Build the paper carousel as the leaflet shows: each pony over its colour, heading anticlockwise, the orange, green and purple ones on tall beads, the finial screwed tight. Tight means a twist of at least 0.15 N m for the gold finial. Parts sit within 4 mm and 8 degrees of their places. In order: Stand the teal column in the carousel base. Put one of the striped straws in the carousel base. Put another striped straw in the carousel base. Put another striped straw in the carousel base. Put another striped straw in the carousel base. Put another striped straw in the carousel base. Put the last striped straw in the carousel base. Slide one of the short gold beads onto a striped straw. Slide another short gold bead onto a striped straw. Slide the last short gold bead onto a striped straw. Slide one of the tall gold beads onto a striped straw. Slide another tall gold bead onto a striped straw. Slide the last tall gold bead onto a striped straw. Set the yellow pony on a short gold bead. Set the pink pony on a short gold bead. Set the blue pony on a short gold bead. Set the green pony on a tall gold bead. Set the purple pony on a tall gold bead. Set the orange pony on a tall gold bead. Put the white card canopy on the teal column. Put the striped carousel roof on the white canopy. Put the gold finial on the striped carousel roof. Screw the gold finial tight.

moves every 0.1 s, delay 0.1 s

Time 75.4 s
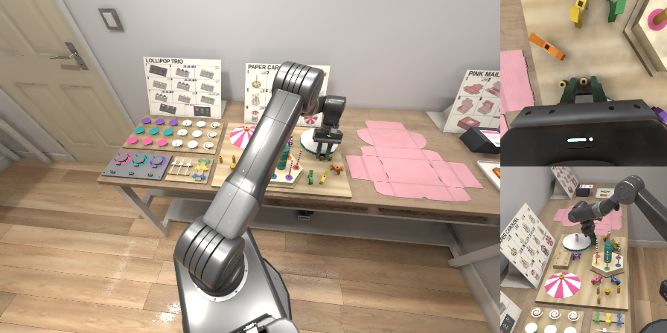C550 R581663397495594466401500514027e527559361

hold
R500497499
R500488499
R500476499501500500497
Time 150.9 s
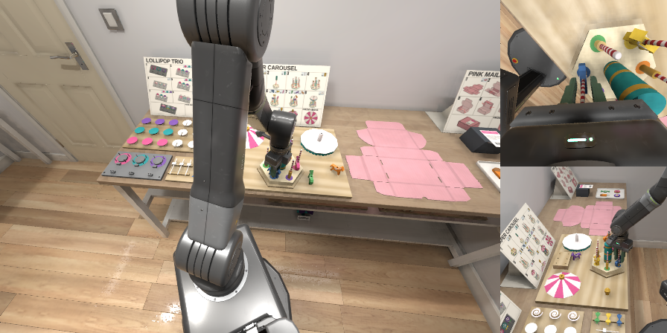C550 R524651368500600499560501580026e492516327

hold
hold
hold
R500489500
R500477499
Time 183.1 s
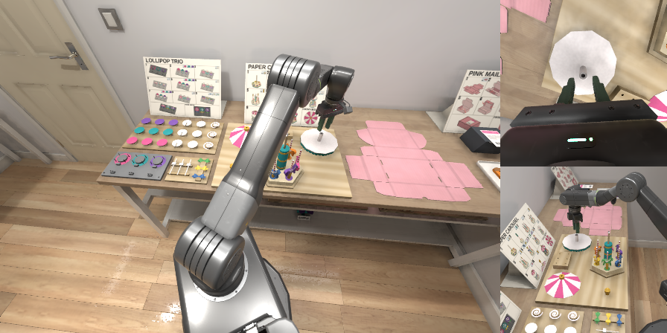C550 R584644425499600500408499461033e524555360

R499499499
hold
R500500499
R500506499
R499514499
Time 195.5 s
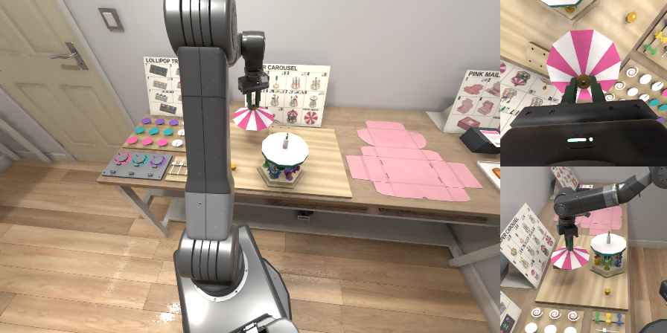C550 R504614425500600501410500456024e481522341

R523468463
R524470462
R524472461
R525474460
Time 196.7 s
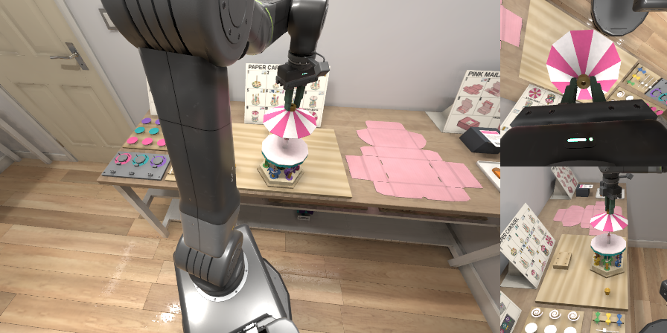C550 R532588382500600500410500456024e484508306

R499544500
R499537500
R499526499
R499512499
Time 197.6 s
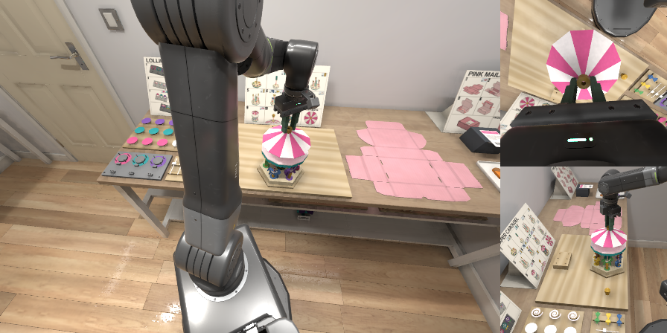C550 R532609381500600500410500456024e487510312

R499504500
R499504500
R499504499
R499504499
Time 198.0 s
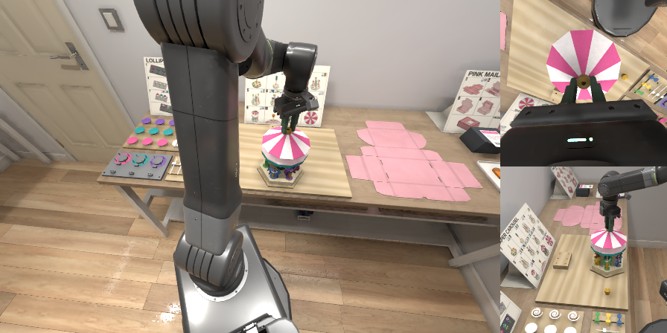C550 R532611382500600500410500456024e487510312

R499504499
R499504499
hold
hold
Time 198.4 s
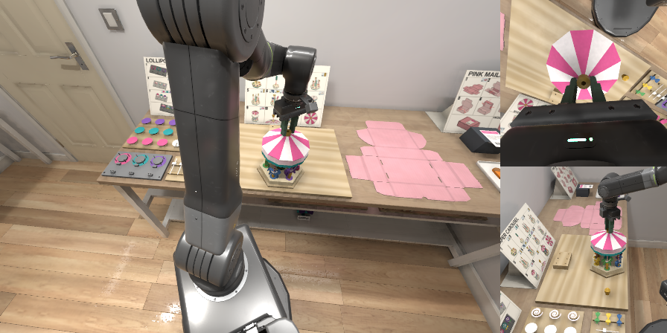C550 R532613382500600500410500456024e487510313

R500500499
hold
hold
R499504500
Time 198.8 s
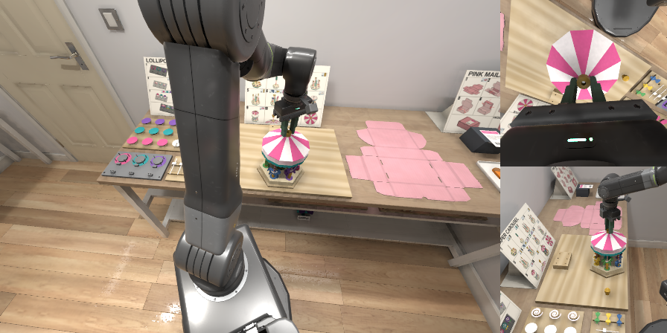C550 R532613381500600500410500456024e487510313

R499509499
R499510499
R499507499500500500514
R499504499500500500510
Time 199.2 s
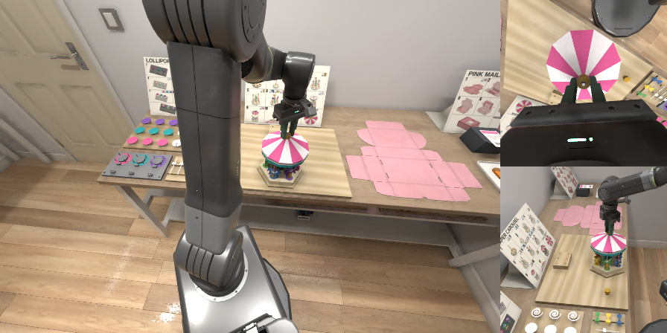C550 R532616381500600500410500456024e488511315

hold
hold
hold
hold
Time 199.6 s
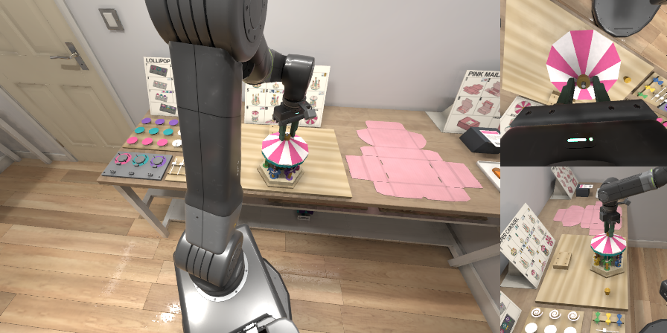C550 R532617381500600500410500456034e488511315

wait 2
R499488500
R497479500
R490478499500499500500
R480484500500498500500
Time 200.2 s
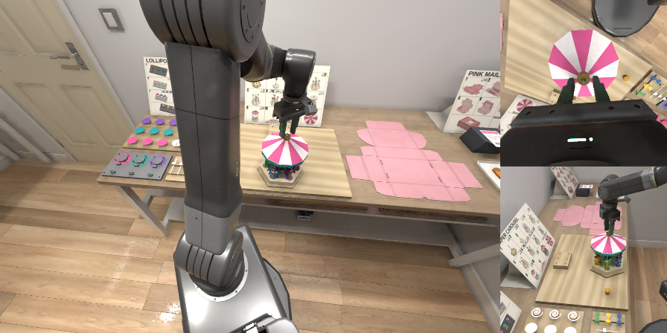C550 R532613382500600500410500456034e487510313

R467495501500496500500
R457506501500495500507
R453515501500495500500
R453520501500494500500
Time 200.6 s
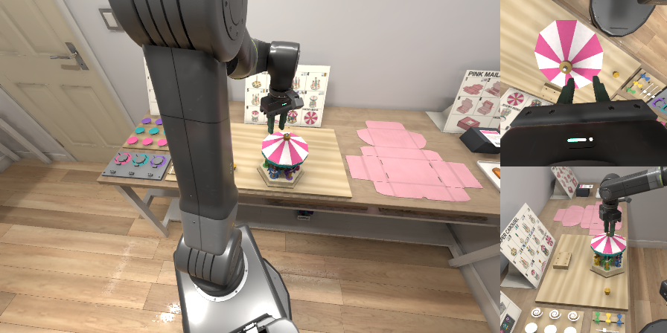C550 R519610382500600500413500451034e482508309

R454523502500493501500
R455525502500493501500
R456528502501494501500
R458530501501494500500
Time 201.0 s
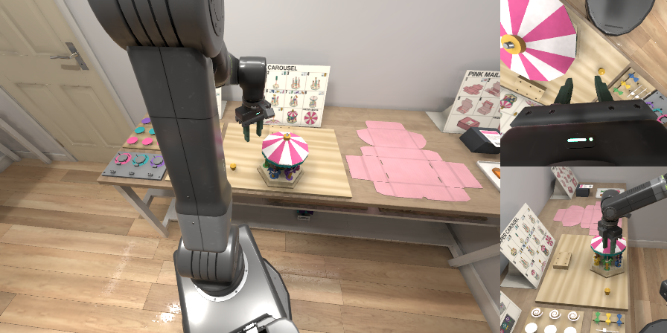C550 R500620384500600500418500443041e478509311

R463534501500494500500
R468539501500495501500
R480542501
R491542499
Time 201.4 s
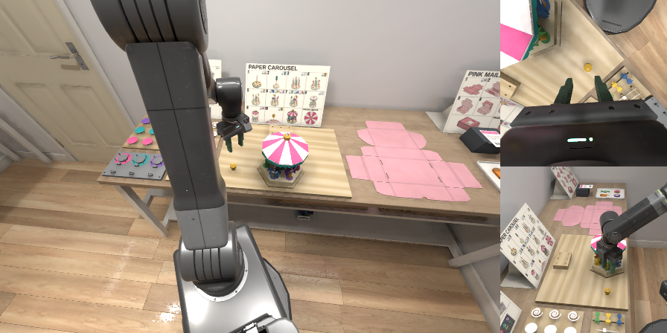C550 R483635385500600500423500436041e473512320

R497534499
R499524499500499500500
R500512499
hold
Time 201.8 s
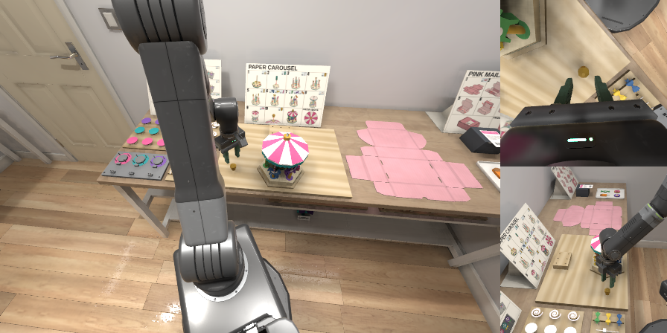C550 R481650385500600500424500436041e470517331

hold
hold
hold
R500508499
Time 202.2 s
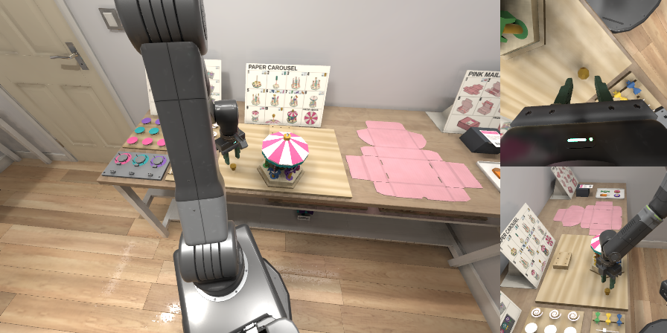C550 R481651385500600500424500435041e470517332

R500516499
R500521500
R500522500
R500518499
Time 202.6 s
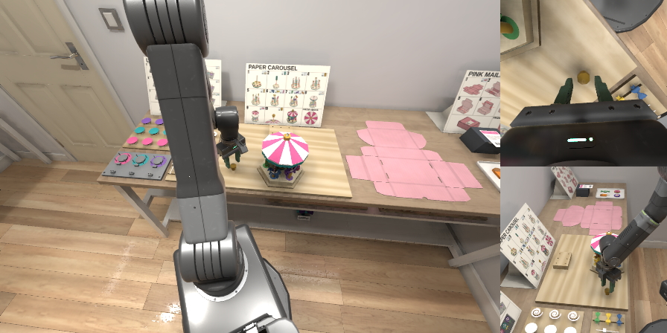C550 R481658385500600500424500435041e470520337

R500512499501500500481
R500505499
hold
hold
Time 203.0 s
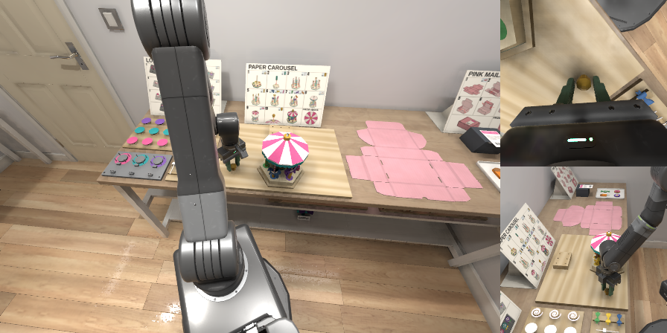C550 R481663385500600500424500435027e469523342

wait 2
R500498499500500500495
R500489499500499500500
R500478499500497500500
R503465499500492500500
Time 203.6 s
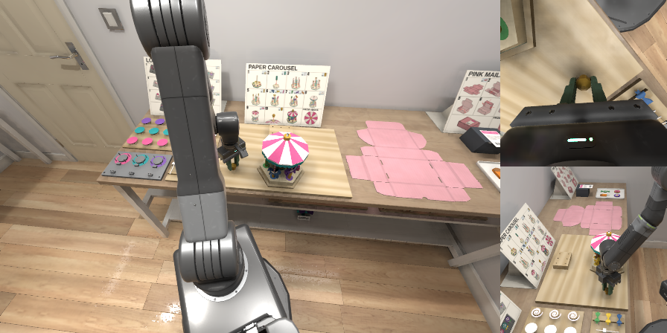C550 R481661385500600500424500435027e469522340

R507456499500488500500
R513452498500484500500
R517452498500481500500
R523455498500478500500
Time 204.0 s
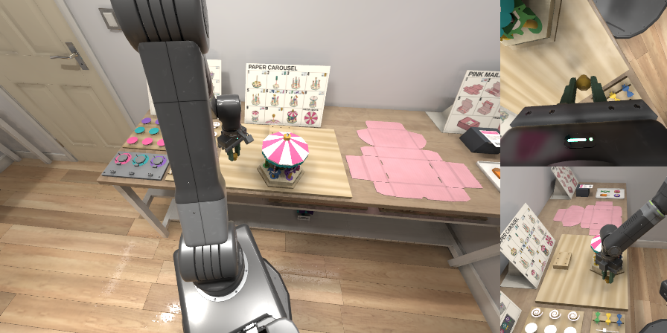C550 R484644384500600501436500423027e472514326

R528458497500477500500
R532461497500477499500
R535464497500476499500
R539468497499476499500
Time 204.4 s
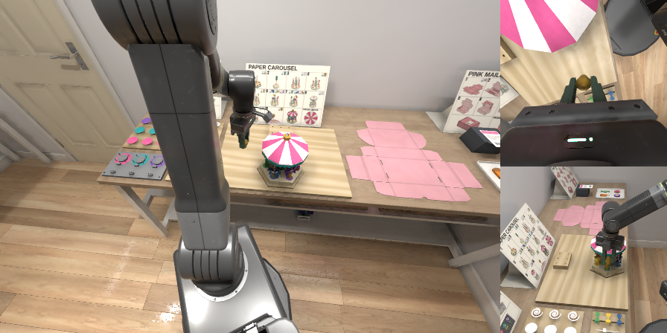C550 R496625384499600501465501406027e477509313

R541470497499477499500
R542472497500479500500
R542474497500481500500
R541479497500484499500
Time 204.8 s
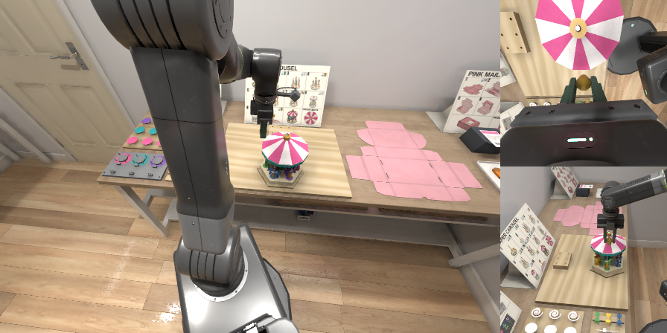C550 R513612382499600500499500400027e481508308

R536485497500488499500
R526495498500493499500
R515503499
R506505499
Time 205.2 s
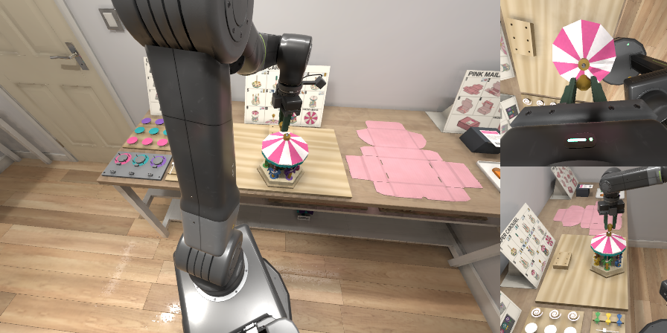C550 R528606381500600500517500401027e485509309

R501502499500500500500
hold
hold
R500499500
R502500500
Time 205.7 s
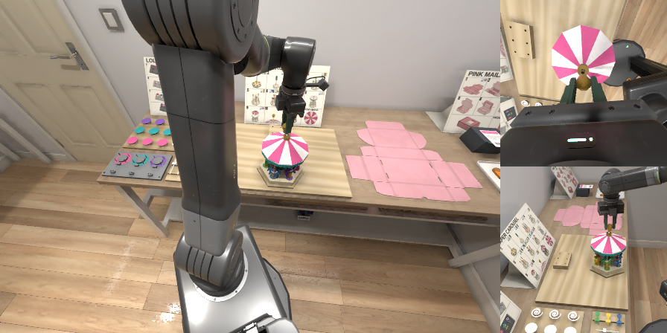C550 R530607381500600500517500402027e486509310

R504501500
R504502500
R503502500
R501503500
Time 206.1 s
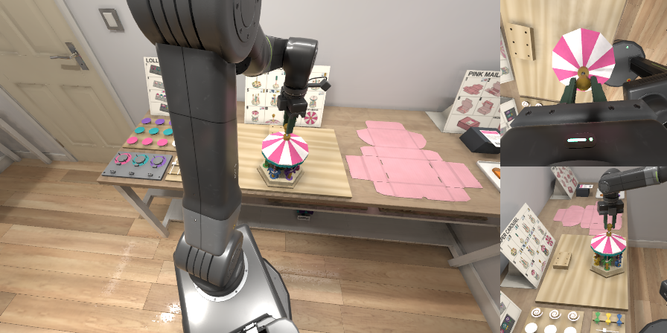C550 R532608381500600500517500402027e486509311

R500504500
R500505499
R499505499
R499505499
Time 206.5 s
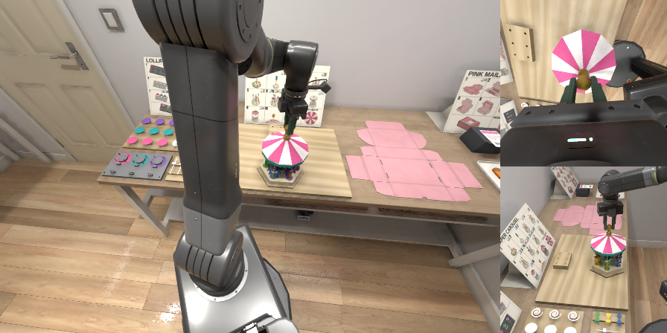C550 R532610381500600500517500402027e487510312

hold
R499501499
hold
hold
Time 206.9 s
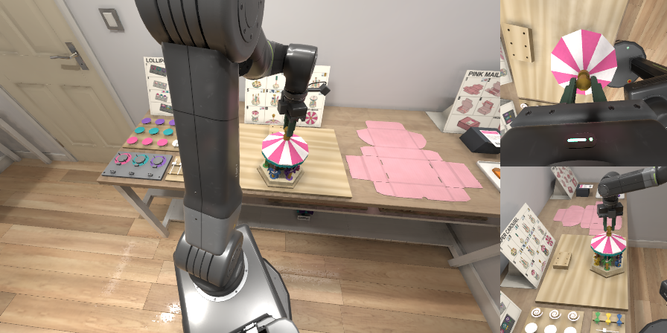C550 R532611381500600500517500402027e487510313

R500500499500515500490
R500500499500531500500
R500500499500543500500
R499500499500551500500
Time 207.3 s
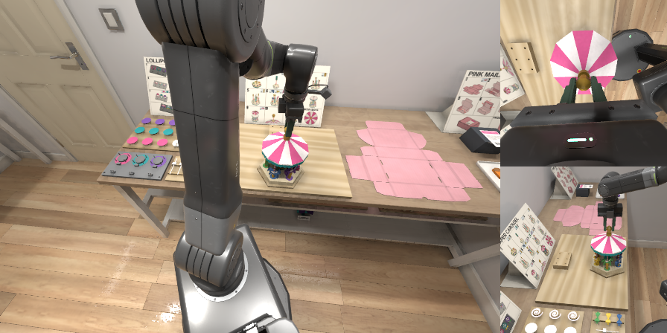C550 R532611381500600500487500401026e487510313

R499500499500554500500
R499500499500555500500
R499500499500555500500
R499500499500555500500
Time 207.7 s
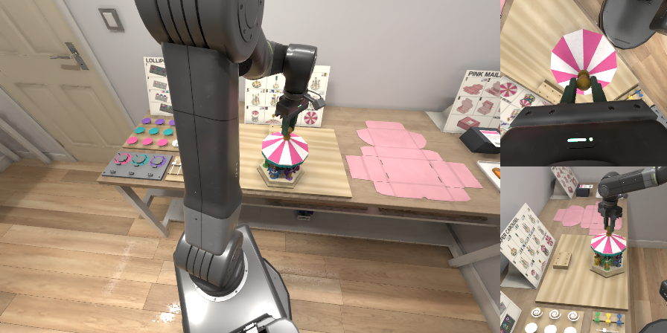C550 R532611382500600500420500441026e487510313

R499500499500555500500
R499500498500555500500
R499500498500555500500
R499500499500555501500
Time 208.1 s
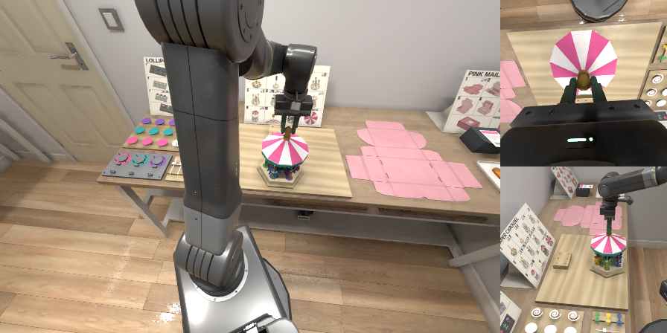C550 R532611381500600500402500518026e487510313

R499500499500555501500
R499500499500555500500
R499500499500555500500
R499500499500555500500
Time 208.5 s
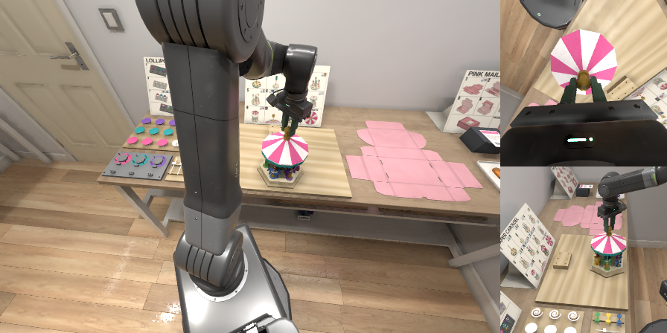C550 R532611381500600500446500584026e487510313

R499500499500555500500
R498500499501555500500
R498500499501555500500
R499500499500555500500
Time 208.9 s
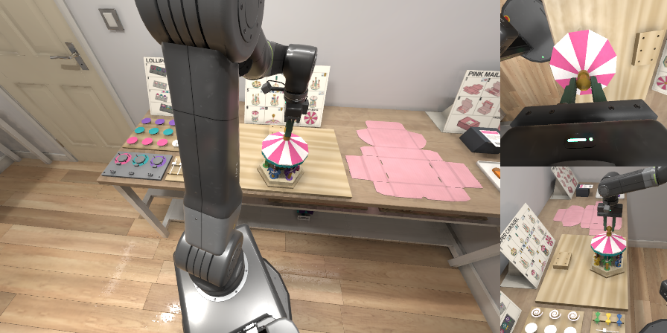C550 R532611381500600500525500597026e487510313

R499500500500555501500
R499500500500555500500
R499500500500555500500
R499500500501554500500
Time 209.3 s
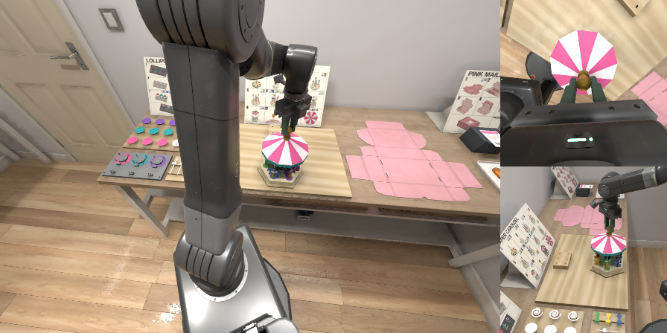C550 R532611381500600500588500547026e487510313

R499500500500548500500
R499500500500538500500
R499500500501521500500
R499500499500507500500
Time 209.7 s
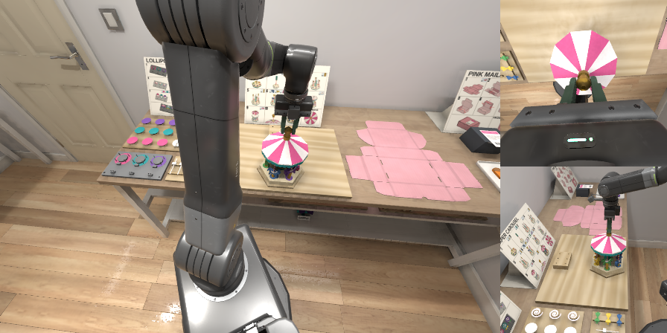C550 R532612381500600500599500486026e487510313

hold
hold
R499500499500500500514
R499500499500500500511
hold
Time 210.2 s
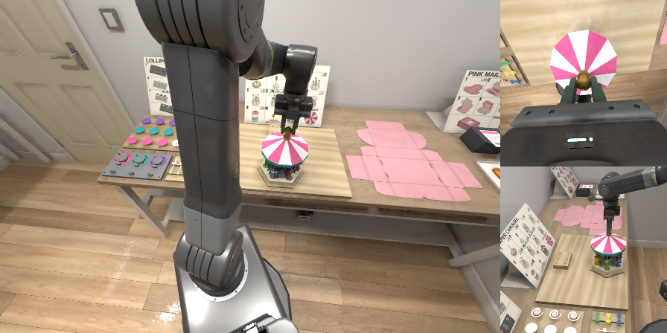C550 R532612381500600500599500483026e487510313

hold
hold
hold
R500499500500498500500
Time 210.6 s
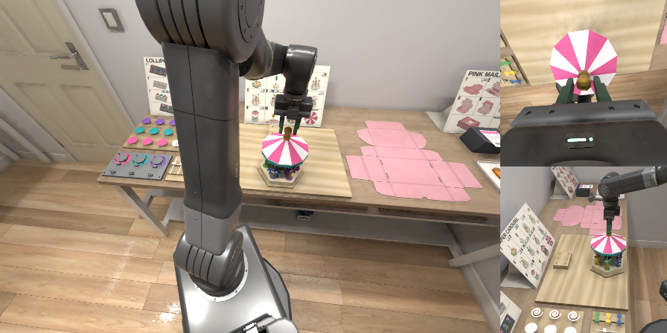C550 R532612381500600500599500483037e487510313

R500499500500486500500
R499499499500471500500
R499499499501458500500
R499499499501451500500
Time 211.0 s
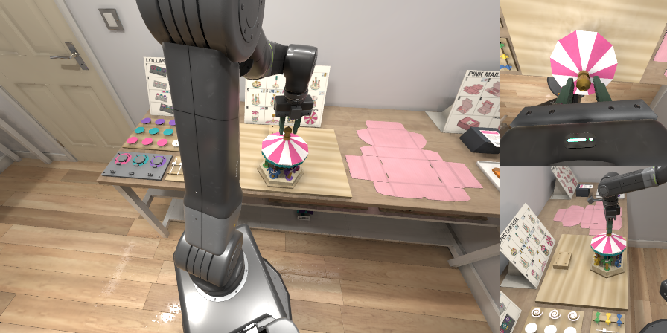C550 R532612381500600500599500513037e487510313

R499500499500448500500
R499500499500447499500
R499499500500446499500
R499499499500446500500
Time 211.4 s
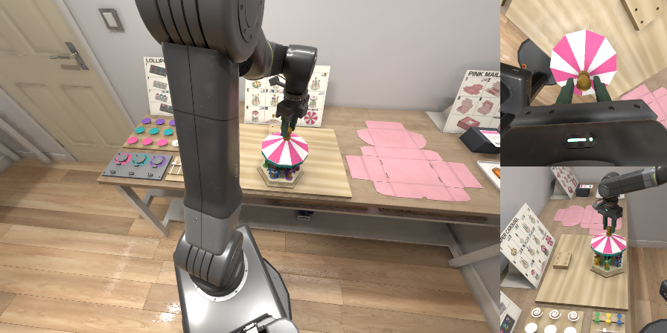C550 R532612381500600500562500579037e487510313

R500500499500447500500
R500500499500447500500
R499499500500446500500
R499499500500446500500
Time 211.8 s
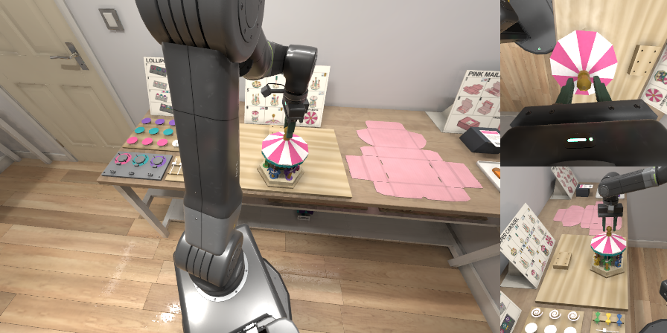C550 R532612381500600500486500599037e487510313

R499499499500447500500
R499499499500447500500
R499499499500447500500
R499500499500447500500
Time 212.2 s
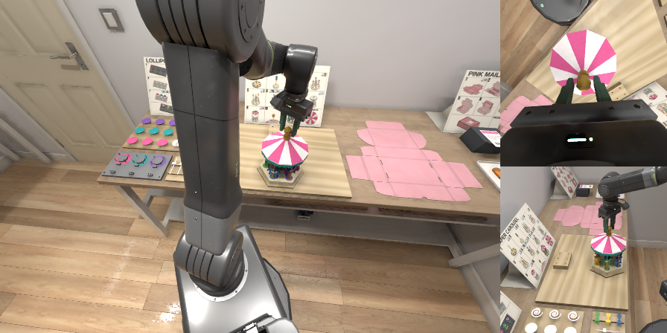C550 R532611381500600500419500559037e487510313

R499500499500446499500
R499500499500446499500
R499499499500447500500
R500499499500447500500
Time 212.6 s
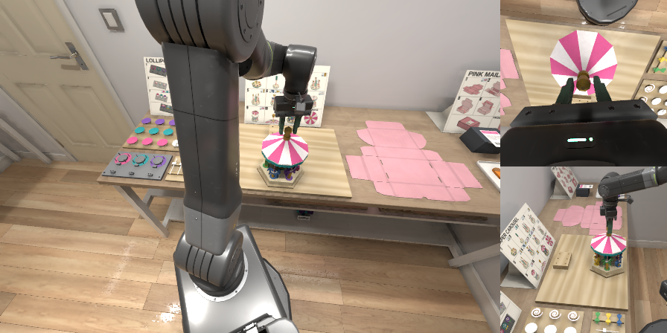C550 R532612381500600500401500483037e487510313

R500499499501447500500
R499499499500446500500
R499499499500446500500
R499500500500448500500
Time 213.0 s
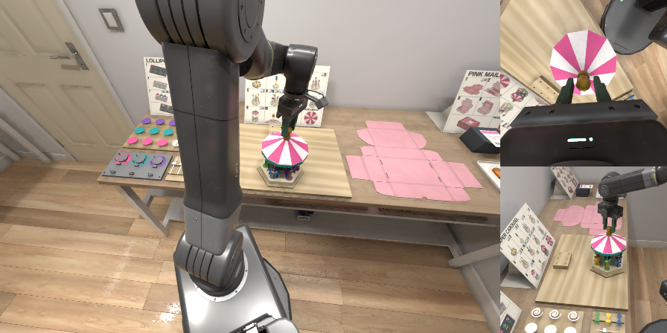C550 R532611381500600500443500418037e487510313

R499500500501455500500
R499500499501464499500
R500499499500479499500
hold
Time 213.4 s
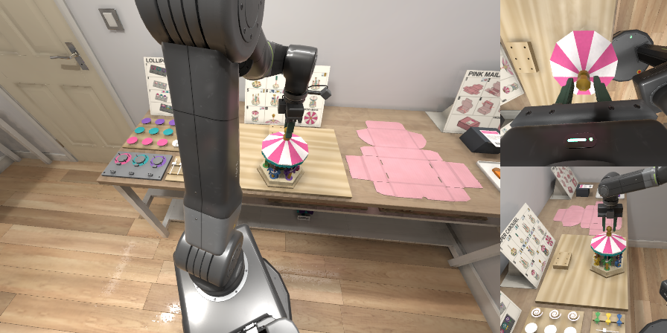C550 R532612381500600500501500400037e487510313

R499499500500499500500
hold
R499500499500500500482
hold
hold
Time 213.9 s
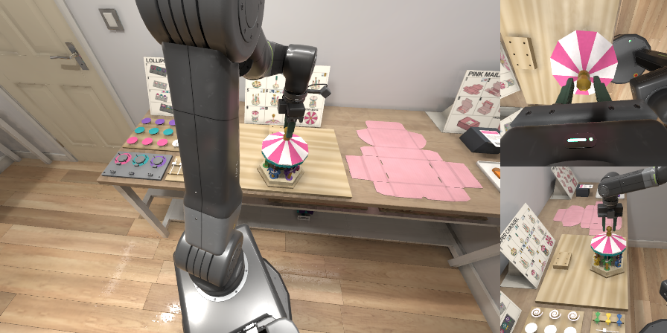C550 R532612382500600500504500400037e487510313

R499499499
hold
hold
R499499499500503500500
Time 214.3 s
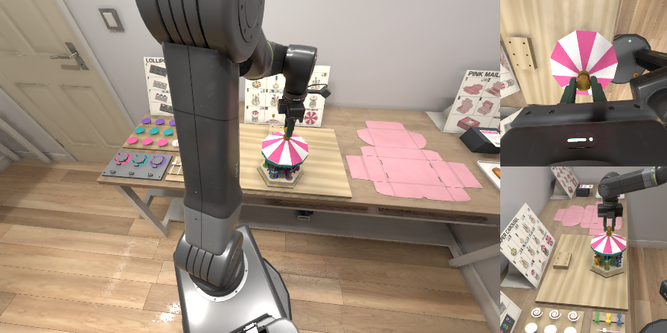C550 R532612381500600500503500400026e487510313

R499499499500515500491
R499499499500528500500
R499499499500541500500
R499499499500549500500
